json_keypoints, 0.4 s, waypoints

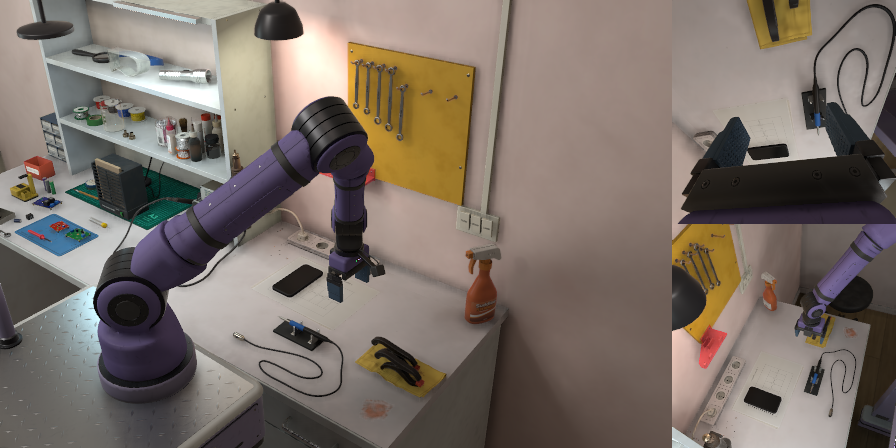R 740 -182 169, 0 0 -100, -100 -1 0, 94. Camera -347 -1043 1167, 66 55 -51, 63 -78 -1
{"arm": {"points": [740.9, -181.6, 289.3, 797.4, -181.3, 169.0, 683.4, -182.0, 169.5]}}

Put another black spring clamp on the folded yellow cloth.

{"done": true}
